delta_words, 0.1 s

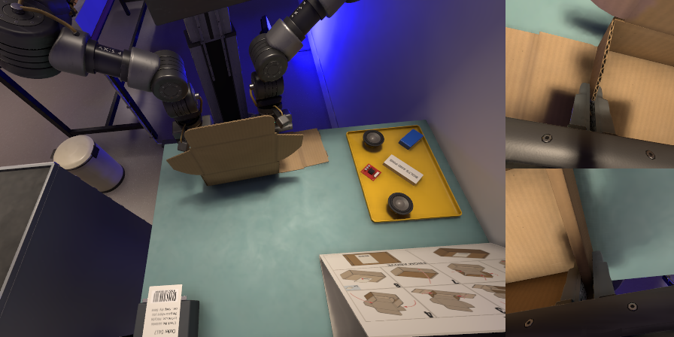R -214 632 437, 0 100 0, -99 0 -16, 9. L 12 643 422, 7 91 -42, -99 0 -16, 3. Base. Camera 1522, -8 87 49, 100 9 0

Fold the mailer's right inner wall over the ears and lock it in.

R right 2 down 1 tipaway 0 close 9 L right 1 down 2 tipaway 0 close 1 B500500500
